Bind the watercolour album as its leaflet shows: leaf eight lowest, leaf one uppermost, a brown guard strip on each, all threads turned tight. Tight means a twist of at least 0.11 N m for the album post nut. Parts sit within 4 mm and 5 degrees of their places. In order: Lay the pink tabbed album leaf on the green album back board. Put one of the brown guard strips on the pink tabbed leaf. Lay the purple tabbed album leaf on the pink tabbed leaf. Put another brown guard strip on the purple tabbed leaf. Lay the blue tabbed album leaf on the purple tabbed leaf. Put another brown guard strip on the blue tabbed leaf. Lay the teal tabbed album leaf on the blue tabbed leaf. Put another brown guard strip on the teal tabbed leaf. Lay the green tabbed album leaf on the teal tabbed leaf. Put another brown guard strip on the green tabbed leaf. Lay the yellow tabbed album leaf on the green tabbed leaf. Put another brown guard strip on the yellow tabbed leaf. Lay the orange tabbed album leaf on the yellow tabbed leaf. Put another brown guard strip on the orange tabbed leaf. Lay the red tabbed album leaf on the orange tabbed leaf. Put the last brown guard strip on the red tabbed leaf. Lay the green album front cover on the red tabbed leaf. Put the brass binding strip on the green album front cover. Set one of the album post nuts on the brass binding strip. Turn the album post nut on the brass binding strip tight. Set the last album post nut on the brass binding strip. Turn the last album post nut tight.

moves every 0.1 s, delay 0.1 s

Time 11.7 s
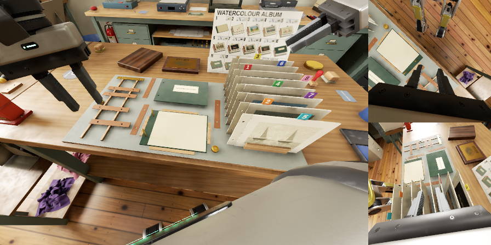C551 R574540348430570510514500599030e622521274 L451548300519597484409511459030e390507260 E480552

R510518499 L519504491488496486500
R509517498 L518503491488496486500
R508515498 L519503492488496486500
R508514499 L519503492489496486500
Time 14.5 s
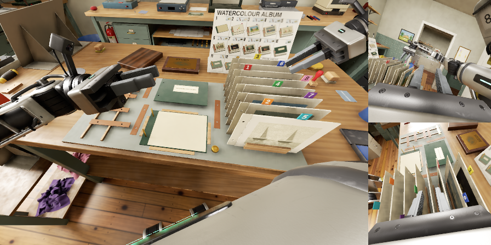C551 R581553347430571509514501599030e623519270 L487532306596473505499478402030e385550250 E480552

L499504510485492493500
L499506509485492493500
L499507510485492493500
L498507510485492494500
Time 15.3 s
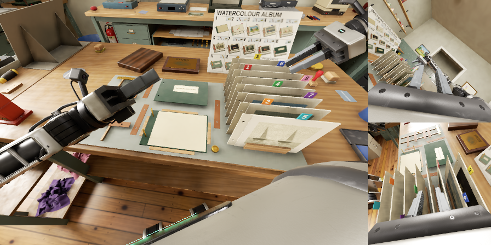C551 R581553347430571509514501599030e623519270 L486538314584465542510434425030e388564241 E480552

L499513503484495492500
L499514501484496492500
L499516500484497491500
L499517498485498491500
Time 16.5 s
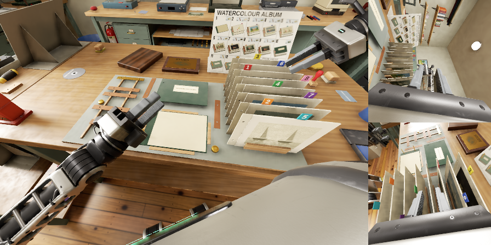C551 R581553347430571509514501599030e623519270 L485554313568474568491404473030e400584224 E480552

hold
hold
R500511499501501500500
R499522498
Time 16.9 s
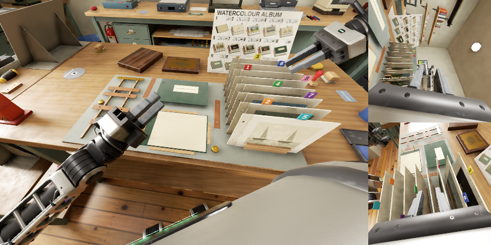C551 R581555347430571510514500599030e623518269 L485554313568474568491404473030e400584224 E480552

R499527498
R500528500
R500524500
R500517500
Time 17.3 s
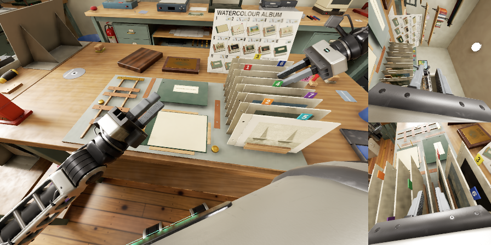C551 R581566347430571511515500599030e623518269 L485554313568474568491404473030e400584224 E480552

R500509500
hold
hold
hold
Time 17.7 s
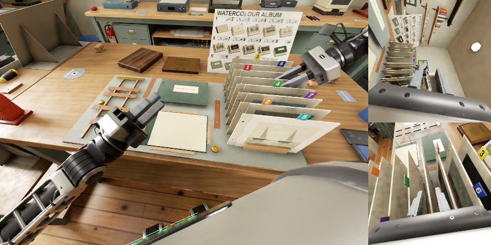C551 R581568347431572511515499599030e623518270 L485554313568474568491404473030e400584224 E480552

R499502500499500502470
hold
R498502500500500501500
hold
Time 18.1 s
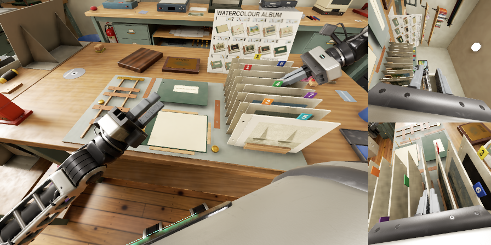C551 R581568347431571511515499599003e623518270 L485554313568474568491404473030e400584224 E480552

R498501500
R498494500
R498484500
R498471500
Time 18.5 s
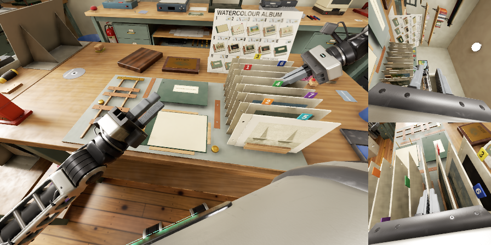C551 R581563346430571511515500599003e623518269 L485554313568474568491404473030e400584224 E480552

R496464501
R487461502
R477460503
R471461504
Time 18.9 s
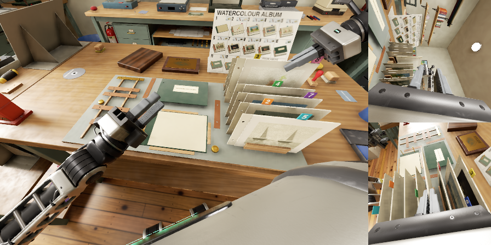C551 R575548347430571511515500599003e623518271 L485554313568474568491404473030e400584224 E480552

R469462505
R469462504
R470462504
R472465504
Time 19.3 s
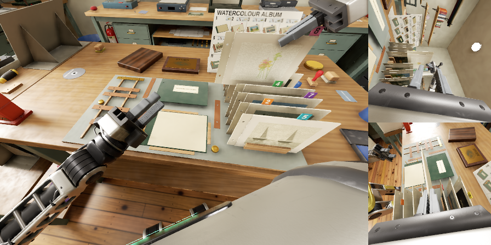C551 R562532349430571510515500599003e620524282 L485554313568474568491404473030e400584224 E480552

R474468504
R478472503e484506530
R482477503e485501524
R486482502e488499519
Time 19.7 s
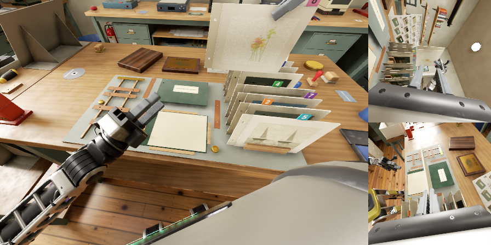C551 R551519351430571510515500599003e613528295 L485555313568474568491404473030e400584224 E480552

R489487502e491498514
R494493501
hold
L500500500
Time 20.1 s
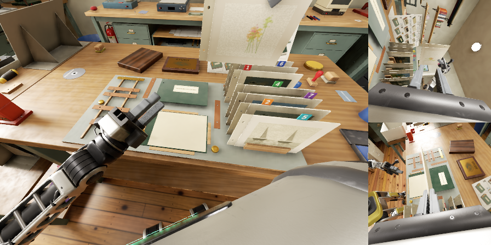C551 R549516351430571510515500599003e610527299 L485555313568474568491404473030e400584224 E480552

hold
R499500500
R496502500496500501500
R492505500492501502500
R488507500488502503500
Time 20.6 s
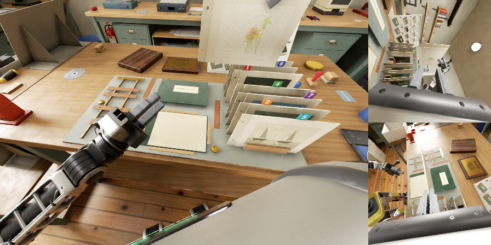C551 R547517351429570507515506599003e609528300 L485555313568474568491404473030e400584224 E480552

R486508500485502504500
R485509500483502504500
R485510501483502504500
R484509500483502504500
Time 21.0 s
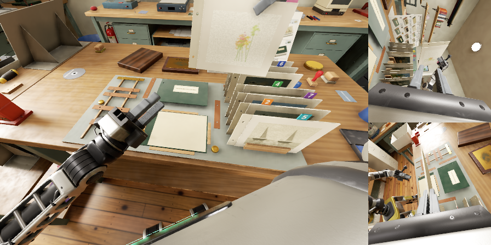C551 R540522351424565490517534592003e605530305 L485555313568474568491404473030e400584224 E480552

R484508500483502504500
R484509501483502504500
R484510501483502504500
R484510501483503504500
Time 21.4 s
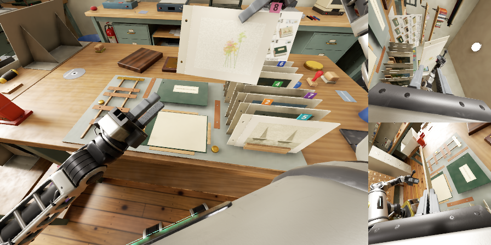C551 R532526352420556477517558579003e601533308 L485555313568474568491404473030e400584224 E480552

R484511501483503505500
R484512501483502505500
R484513501483502504500
R484513501482502504500
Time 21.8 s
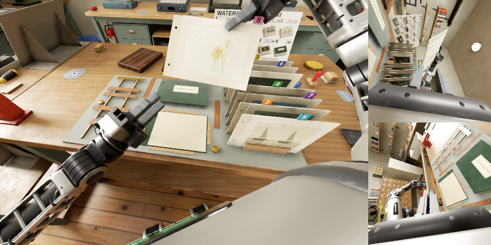C551 R526531352416544468516576563003e598537310 L485555313568474568491404473030e400584224 E480552

R484514502483502504500
R485514502484502504500
R486512501485502504500
R488510501487502503500
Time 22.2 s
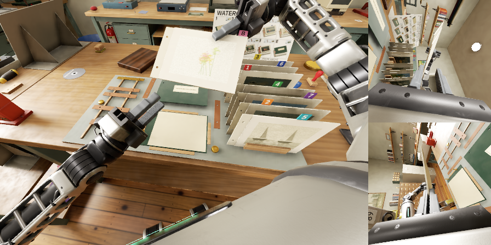C551 R519537353413528460512591539003e595542312 L485555313568474568491404473030e400584224 E480552

R490509502489501502500 L501500501
R493507501491501502500 L506497506
R495505501494501502500 L513495512
L517494517
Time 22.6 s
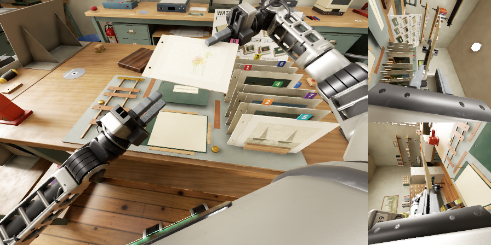C551 R516540354411521459510595528003e593545312 L489553317568474568490404473030e403586227 E480552

R499501500499500500500 L519493519
L518493517e520508522
L515494514e517506518
L511496512e513503514
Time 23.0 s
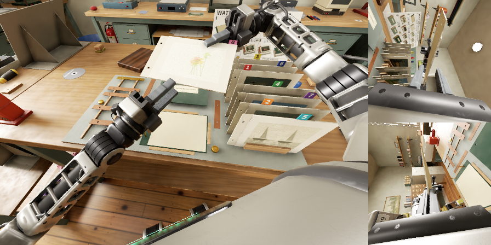C551 R516540353411521459510596528003e593546312 L496550324568474568491404473030e411589237 E480552

L508497509e510502510
L505498504
hold
hold
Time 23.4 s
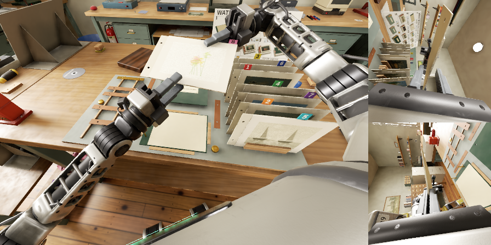C551 R516540353411521459510596528003e593545312 L498549326568474568491404473030e414589240 E480552

hold
L500500500500500500470
hold
hold
hold
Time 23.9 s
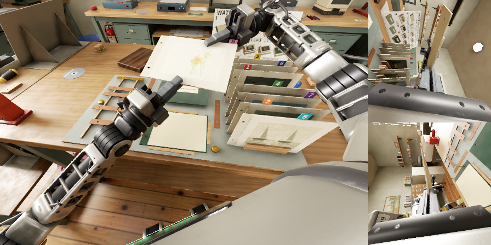C551 R516540353411521459510596528003e593545312 L498549326568474568491404473003e414589240 E480552

hold
hold
R500500500500500500527
hold
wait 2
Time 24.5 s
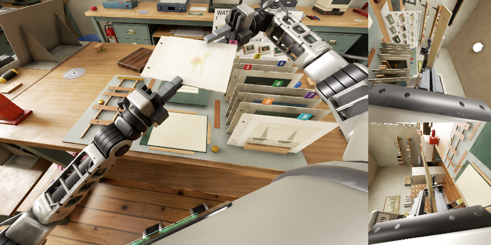C551 R516540353411521459510596528030e593545312 L498549326568474569491404473003e414589240 E480552

R506498503
R517496508
R529494513501500500500 L500500500
R538493516503499501500
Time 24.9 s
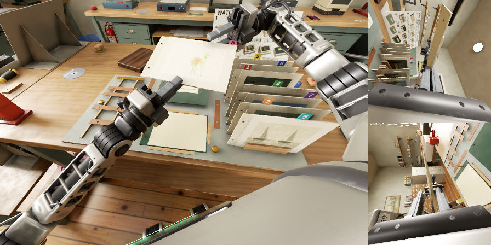C551 R523538357411521459510595528030e593544313 L498549326568474568491404473003e414589240 E480552

R538496515508496501500 L499502498
R530502509513494501500 L498507495498499500500
R524506505516493501500 L496511492496498500500
R522506503518493501500e498490504 L496514489496497500500
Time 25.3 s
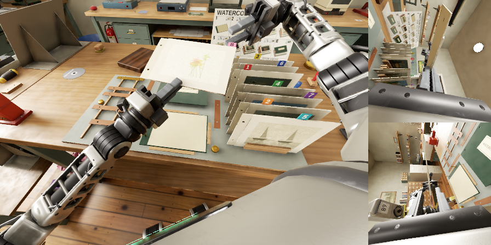C551 R536538361414526457506591542030e590540315 L497551325567476570491404475003e414591236 E480552

R521506502518493501500e503486500 L495517487495496500500
R522507499517493500500e509483496 L494520484494496500500
R521506495518495499500e516488492 L494522483493496499500
R520505491518496498500 L494523483492496499500
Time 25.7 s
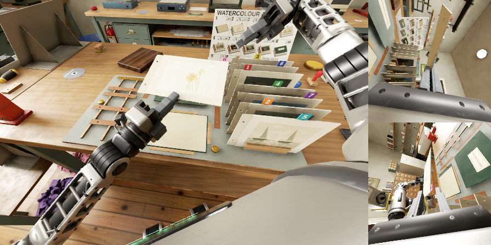C551 R547541361418539458500574568030e594534314 L494561317563484576492401485003e418595222 E480552

R519506486518498497500 L494523482493495500500
R518505481518500497500 L493523482493495500500
R517503476518501496500 L494522484494496500500
R515503473518502496500 L495522486494497500500
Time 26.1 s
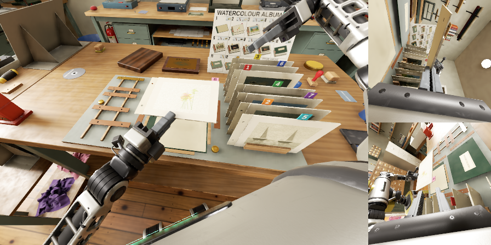C551 R555543353421554470502552586030e608533301 L491572310557492582493400496003e422597207 E480552

R514503471518502495500 L496521489496498500500
R514502469517502495500 L498520493497498500500
R513501470517503495500 L499519496
R514502470517503495500e518474443 L499516497
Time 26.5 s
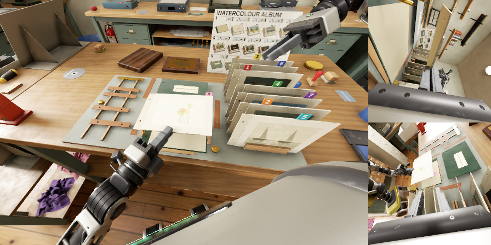C551 R561544340425565489509526596030e621523278 L490581306555497584493400501003e423596200 E480552

R516504470517502495500 L499515498499500500500
R520506472516502496500 L500513500
R524510478512502497500 L500510500
R526515486506501498500 L500507500
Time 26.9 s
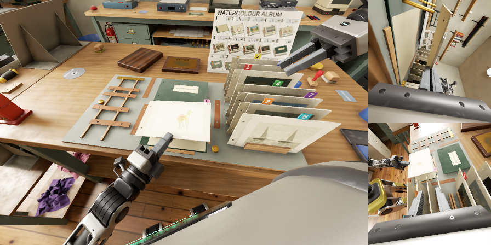C551 R569547328429570508514502599030e625514254 L490586306555498584493400502003e422595199 E480552

R523516492502500499500 L500505501
R519514496501500500500
R513509498 L500500500
hold
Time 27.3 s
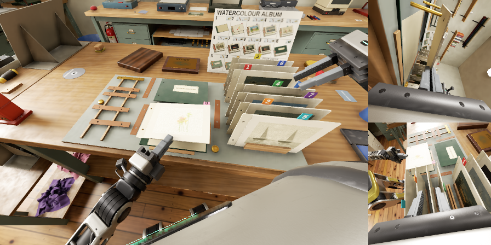C551 R578553325430570511514499599030e624513248 L490587306555498584493400502003e422595199 E480552

hold
hold
hold
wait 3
L500501501501500500500
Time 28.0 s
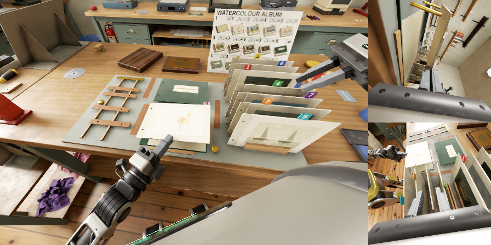C551 R578553325430571510514500599030e624513248 L490587306555498584493400502003e422595199 E480552

L499502502
L499502503501500500500
L499502503
L499502502
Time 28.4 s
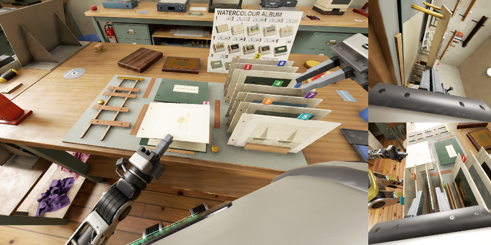C551 R578553325430571510514500599030e624513248 L489588307555497584493400501003e421595200 E480552

L499503502501500500500
L500504501
L500503500
L500502500
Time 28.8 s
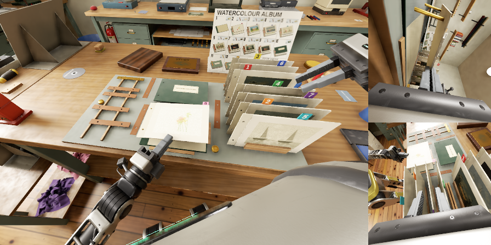C551 R578553325430571510514500599030e624513248 L489590308555496584493400500003e421595200 E480552

hold
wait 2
L500500500
L500503500
L500505500
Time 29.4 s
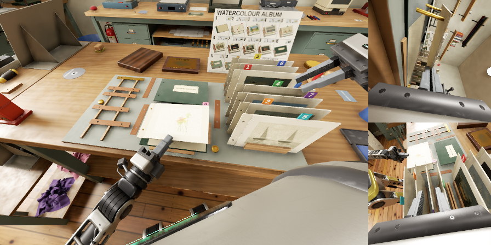C551 R578553325430571510514500599030e624513248 L489590308555496584493400500003e421595200 E480552

L500506500
L500506500
L500505500
L500505500
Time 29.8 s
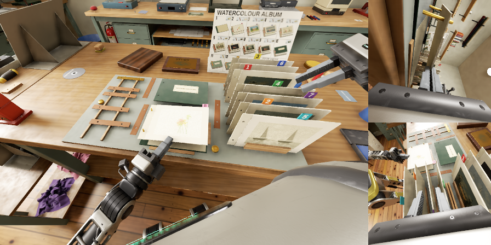C551 R578553325430571510514500599030e624513248 L489593308555496584493400500003e421595200 E480552

L500505500
L500505500
L500505500
L500506500
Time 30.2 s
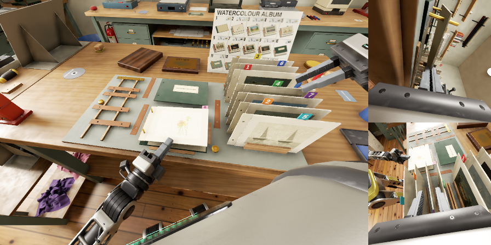C551 R578553325430571510514500599030e624513248 L489595308555496584493400500003e421595201 E480552

L500506500
L500505500
hold
hold
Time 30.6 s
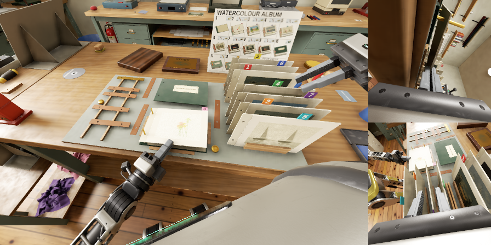C551 R578553325430571510514500599030e624513248 L489598308555496584493400500003e421595201 E480552

L500500500500500500510
L500500500500499500507
hold
L500501500
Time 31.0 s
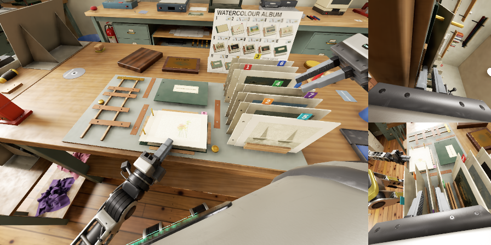C551 R578553325430571510514500599030e624513248 L489597308554496584494400500010e421595200 E480552

hold
R500504500 L495501492
R500509499 L489501482
R500513498 L487491480
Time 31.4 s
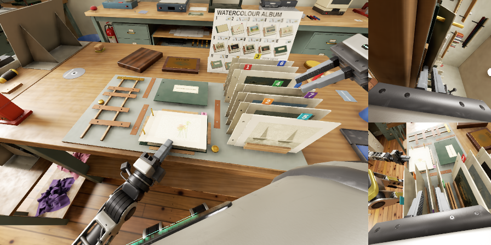C551 R578555325430571510514500599030e624513248 L487598304554497584494400500010e419594196 E480552

R500517498 L488474485
R500519500 L486469502496501501500
R500518500 L480474522490502503500e476495526
R500516500 L474483535486503505500e469493544
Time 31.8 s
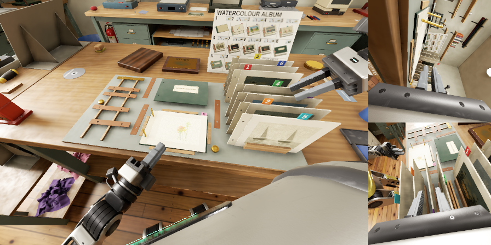C551 R578563325430570510514500599030e624514248 L480587305555504583496400507010e411590198 E480552

R500514500 L472491539484504506500
R500512500 L470494541483503506500
R500509501 L469495541483502506500
R500505500 L469494540484503506500e474468551
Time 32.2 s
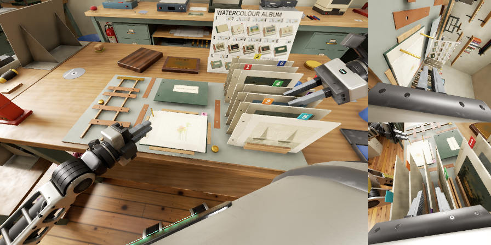C551 R578568325430571510514500599030e625514249 L467583323557529577506405532010e395581222 E480552

R500502500 L469494540484503507500e482469548
L470493540483503507500e491471547
L470493539483502506500
L471494535483502506500
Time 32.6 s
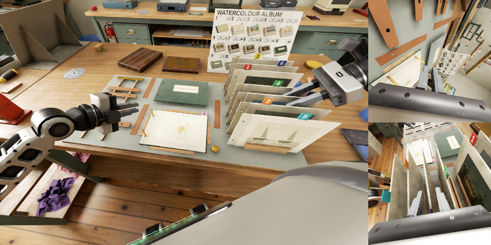C551 R578569325430571510514500599030e624514249 L453581340556553564516418554010e391568243 E480552

L472496530484501507500
L474498524484499508500
L476501518484497509500
L478503512485495510500
